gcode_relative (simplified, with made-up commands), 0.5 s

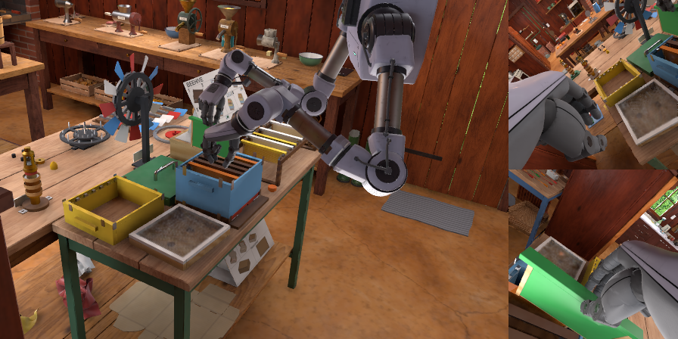R 502 -149 329, 4 6 -100, 50 86 7, 12, tips 15 33 124, 22 60 125, 5 60 125, -12 43 56, -28 40 51. L 432 300 407, 8 -5 -100, -87 48 -10, 23, tips 15 -28 124, 22 -66 125, 5 -66 125, -11 -40 66, -27 -38 59. Base. Camera 335 1417 962, 0 -89 -46, -100 -4 8

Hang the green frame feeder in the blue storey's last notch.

T1 G91 G1 X0.0 Y0.0 Z0.0 A0.0 B0.0 C0.0 S0.3
T2 G91 G1 X0.0 Y0.0 Z0.0 A0.0 B0.0 C0.0 S23.1
M100 (base) -7.6 39.5 5.1
